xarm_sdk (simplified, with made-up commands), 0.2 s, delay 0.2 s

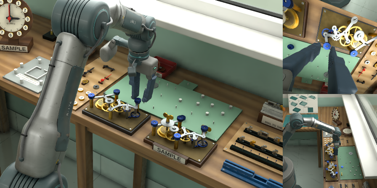R 604 -58 58, 0 0 -100, 25 97 0, 27. Base. Camera -617 -439 934, 79 24 -56, 32 -95 5
arm.set_servo_cartesian([604.2, -57.6, 57.9, -179.9, 0.1, 165.6])
arm.set_gripper_position(259)
base.move(0.0, 0.0, 0.0)

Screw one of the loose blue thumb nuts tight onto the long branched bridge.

arm.set_servo_cartesian([586.9, -55.3, 49.0, -180.0, 0.0, 186.5])
base.move(0.0, 0.1, 0.0)
